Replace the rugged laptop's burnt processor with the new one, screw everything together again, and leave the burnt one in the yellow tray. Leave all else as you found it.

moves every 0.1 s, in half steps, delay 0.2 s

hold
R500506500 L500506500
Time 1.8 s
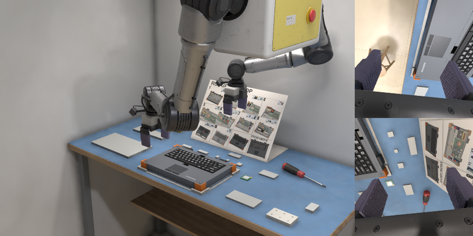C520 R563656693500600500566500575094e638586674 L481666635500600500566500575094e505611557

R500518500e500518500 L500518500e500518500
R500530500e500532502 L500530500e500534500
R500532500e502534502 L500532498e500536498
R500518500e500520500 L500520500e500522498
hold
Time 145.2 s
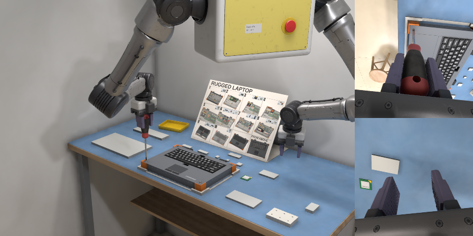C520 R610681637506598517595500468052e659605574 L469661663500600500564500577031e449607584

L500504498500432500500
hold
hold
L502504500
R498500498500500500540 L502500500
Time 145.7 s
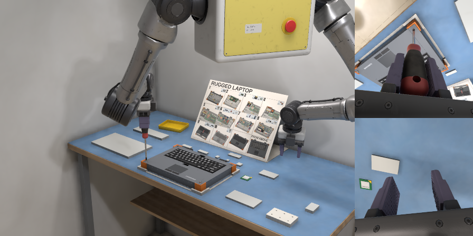C520 R610681637506598517595500468052e659605574 L469661662500600500497500600031e458612581

R486504488502496500540 L502490500500506500500
R471508473504492500540e488500487 L500472498500512500500
R446514450508486499540e474502471 L501450488500512500500
R424518435514482498539e459506457 L503440471
R410522418516478498500 L503456427
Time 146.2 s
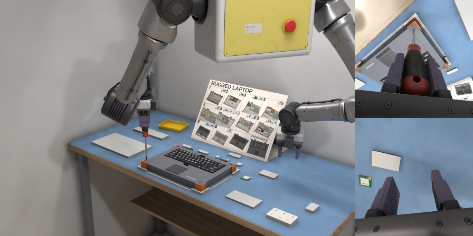C520 R607682635505598518596500471055e658605573 L469658662500600500501500600031e457612581

R405522415516476498500 L505478389500502500500
R410520418514476496500 L510496364e471490377
R416518425514478496500 L510500362e473480372
R435514445512484499500 L508500386e481476393
R457510463506490501500 L506502419e489478425
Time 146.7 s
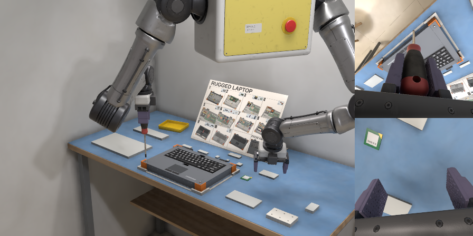C520 R585688615503595532600500490094e644607560 L470649641500600501505499600031e451610562

R480504486504494500500 L505502459
R496502497
R500500500
hold
B500500501
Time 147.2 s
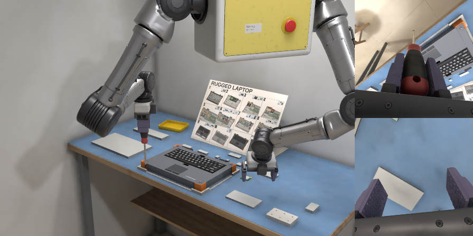C520 R574690606501593538600500499094e637607555 L472649622500600500505500600031e448606544

B502501506
B506503515
B511506526
B516509537
B521511547
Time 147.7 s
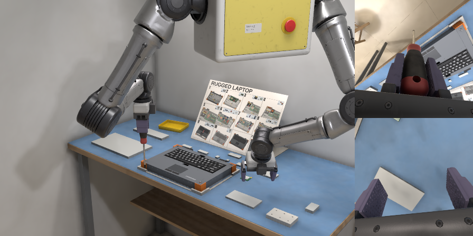C520 R573690607500593538600500501094e637607558 L470649621500600500503500600031e447606543

B525512556
B529512564
B533512570
B537512575
B539511578
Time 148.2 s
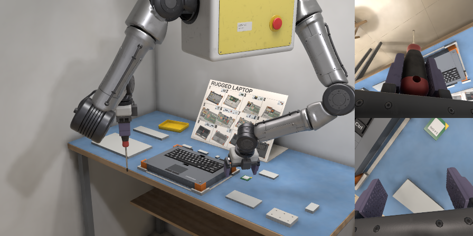C520 R557690618493593537598500519094e629607581 L453649613500600501485499599031e445606532

B541509581
B541506580
L502500500 B541503579
B539500577
R500500500498500500500 B536499573
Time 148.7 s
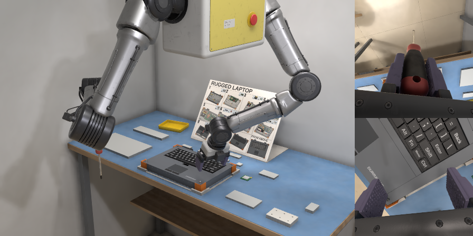C520 R530690633483593534588500547094e609607618 L432649599500600501457499590031e448606519

R502500500 B533497566
B529495559
B525495551
B520496542
B514496531
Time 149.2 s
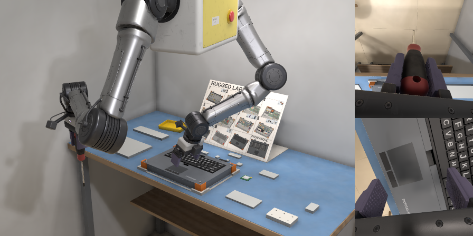C520 R506690645475593527573500568094e587607651 L420649586500600501435499576031e456606513

B509497520
B504499510
hold
hold
hold
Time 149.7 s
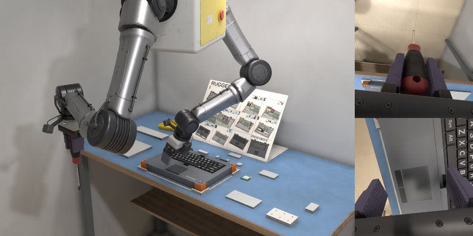C520 R497690648472593524566500575094e577607662 L418649581500600500428499569031e461606511

hold
hold
hold
R502516498 L500500500
R503532496
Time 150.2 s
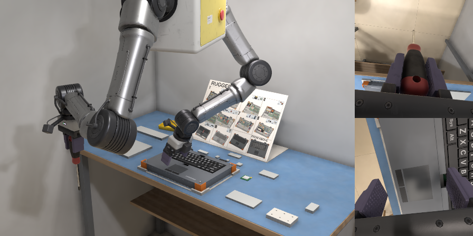C520 R498690648472593524566500575094e577607662 L418649581500600500428500569031e461606511

R503540496
R504538498
R504528500
R502516500
R500508500
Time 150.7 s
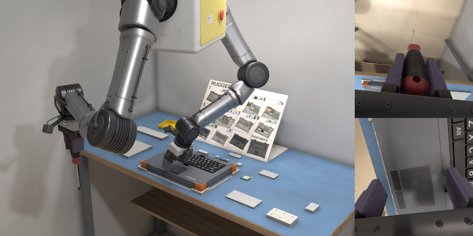C520 R498697647472593525566500575094e574609661 L418649581500600500428500569031e461606511

hold
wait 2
R500500500500500500460
R500500500500500500460
R500500500500500500460
R500500500500500500460
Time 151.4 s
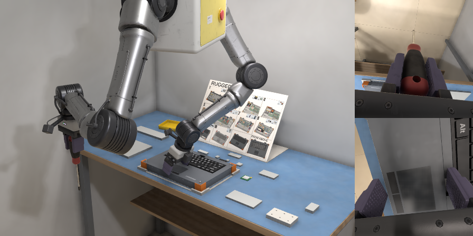C520 R498700647472593524566500575094e573609661 L418649581500600500428500569031e461606511

R500500498500500500490
R500500498500500500490
R500496500500500500490
R500492500
R500490500
R500488500
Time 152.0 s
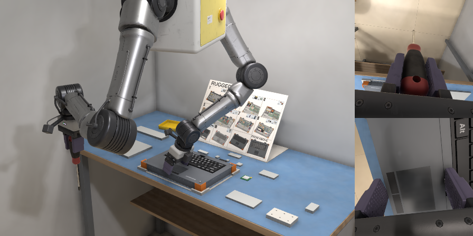C520 R499699647472593524566501575089e573609661 L418649581500600500428500569031e461606511

hold
R500492500
hold
hold
hold
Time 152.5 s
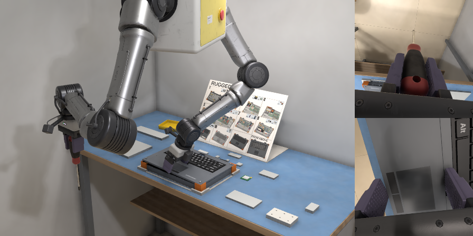C520 R498698647471592525566501575089e574608661 L418649581500600500428500569031e461606511

R500500500
R500504500
R500506500
R502508500
R500508498
R500506500
hold
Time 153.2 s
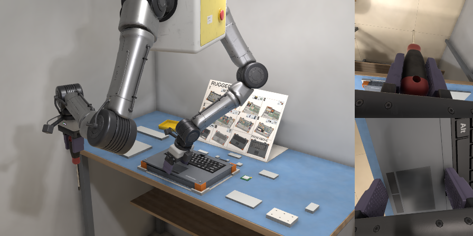C520 R499699647472593524566500575089e573609661 L418649581500600500428500569031e461606511

R500502500
hold
hold
R500502500500500502510
hold
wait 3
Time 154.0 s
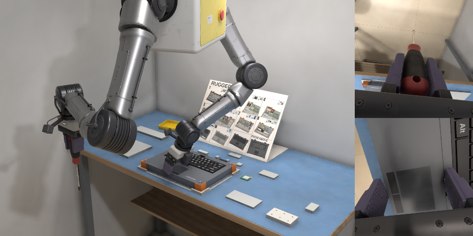C520 R499700647472593524566500575089e573609661 L418649581500600500428500569031e461606511

hold
R500494500 L507500505500508500500
R500480500 L518500516500520500500
R499466512500502498500e516492516 L536498532500542500500
R500454534498506496500 L558500549500566500500
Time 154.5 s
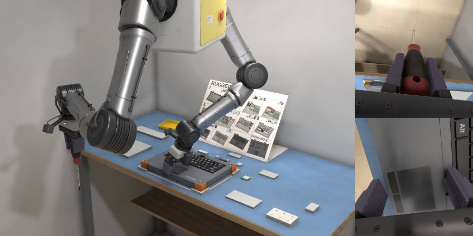C520 R498699647472593524566501575094e573609661 L419649581500600500431500572031e461606511

R498454567495510495500 L572502564500582500500
R499462595491518493500 L581504571500590500500
R496470615489522491500e509496571 L581508573500594498500
R495472624489524491500e502496580 L581516571500596498500
R495474624489522491500e495496579 L579522569500592498500
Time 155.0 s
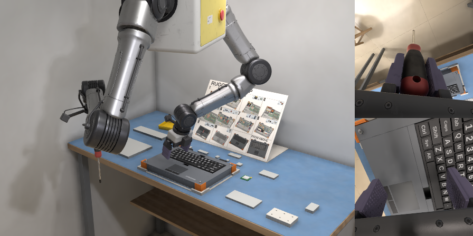C520 R498688663479595522573501568094e578606669 L436650596499600500491500600031e457608516

R496476617489522491500e493494573 L574524564500586500500
R496480597491518491500e491496561 L561520553500572500500
R498486569493514493500e493496543 L543514537500552500500
R499494538 L522506519500528498500
L509502505500512498500
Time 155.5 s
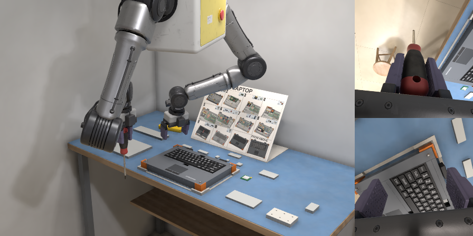C520 R497682692490598516585500553094e577605689 L455655613499600500563500578031e451613530

R500500502
L500500498
hold
hold
B499500499
B497501495
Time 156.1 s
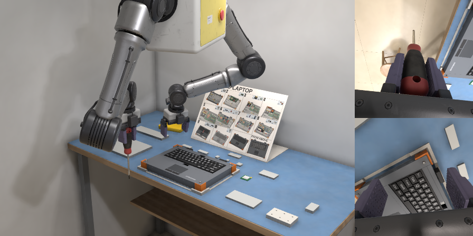C520 R497681695491598515586500551094e577605692 L457656614500600500570500572031e450614533

B494502486
B490504475
B485505464
B479506454
B475507445
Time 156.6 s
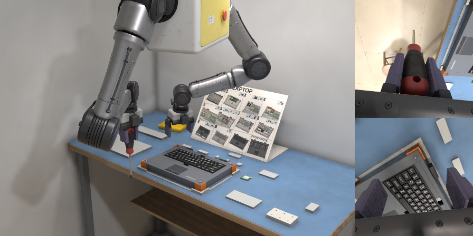C520 R504681694492598515588500547094e582605688 L459656615500600500573500568031e449614534

B471507438
B468506432
B464506426
B462504422
B461501420
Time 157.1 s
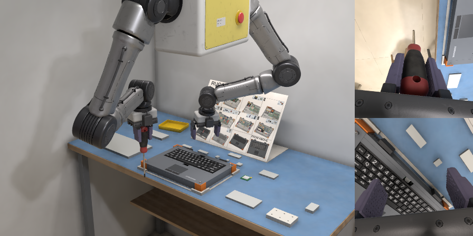C520 R534681684495598517597500526094e607605663 L473656617500600500586500550031e445614540

B460499420
B460497420
B462494421
B464492424
B467492429
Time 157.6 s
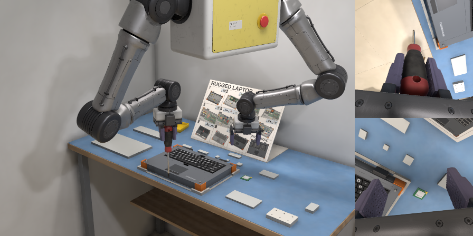C520 R574681664500599517600500496094e637605622 L496656617500600500597500523031e446614552

B471491435
B476490442
L500498504 B480491451
B483492460
B488493470
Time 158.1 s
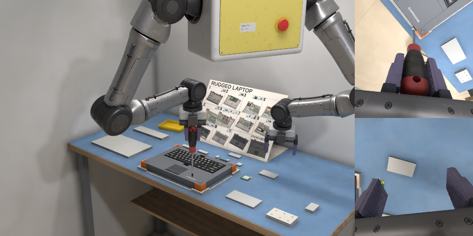C520 R604681643505598517596500472094e655605585 L518656617500600500600500498031e452614565

B492496480
B497498491
hold
hold
hold
